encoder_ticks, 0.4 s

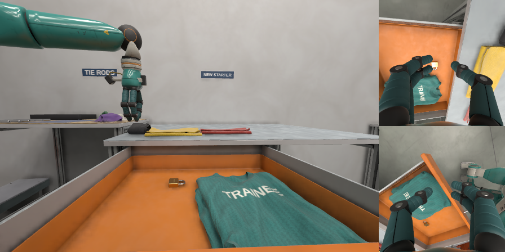R joints 100 71 -39 129 106 -109 -97, 393 -183 260, -1 1 -100, -100 0 1, 36, tips 0 -27 145, 12 26 146, -12 26 147. L joints 90 100 -44 109 -84 96 64, 489 401 263, 12 8 -99, 87 47 15, 35, tips 0 27 146, 12 -26 146, -12 -26 147. Torso joints 330. Base. Head 26 6. Camera 171 40 270, 90 43 -10, 43 -90 0
3185,2857,1601,3511,3252,808,947,36,0,-27,145,12,26,146,-12,26,147,3076,3183,1548,3283,1096,3135,2775,35,0,27,146,12,-26,146,-12,-26,147,330,0,0,2048,2341,2114

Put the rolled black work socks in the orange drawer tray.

3184,2858,1601,3511,3251,808,946,36,0,-28,145,12,27,146,-12,27,147,3077,3182,1548,3283,1096,3136,2775,36,0,27,146,12,-26,146,-12,-26,147,330,-8,52,1981,2341,2114
